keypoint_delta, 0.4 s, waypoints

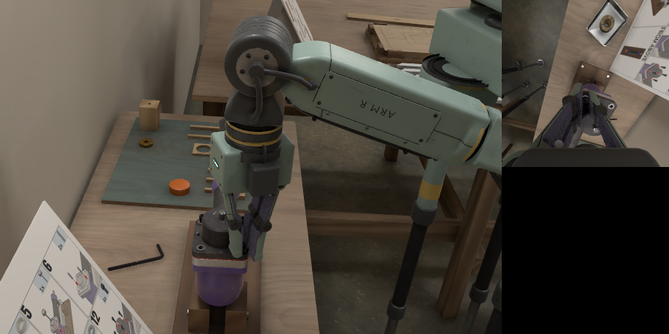R 22 476 599, -1 100 0, -94 0 -35, 9. Camera 666, 3 52 85, 100 -6 0

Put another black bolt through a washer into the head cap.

R499501500515499506487499495
